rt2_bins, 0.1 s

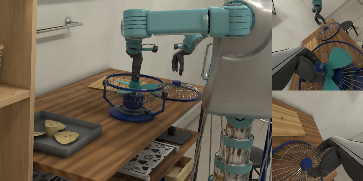R 356 -487 119, 0 0 -100, 57 -82 0, 60, tips 15 9 124, 21 84 125, 4 84 125. L 447 -61 169, 1 1 -100, -24 97 1, 25, tips 16 -26 124, 22 -68 125, 4 -66 125. Base. Camera -67 1688 642, 27 -92 -28, -95 -30 9

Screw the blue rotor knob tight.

0 128 128 128 128 128 128 96 128 128 128 128 128 128 128 128 128 129 127 128 128 128 99 227 128 128 128 128 128 128 128 128 128 128 128 128
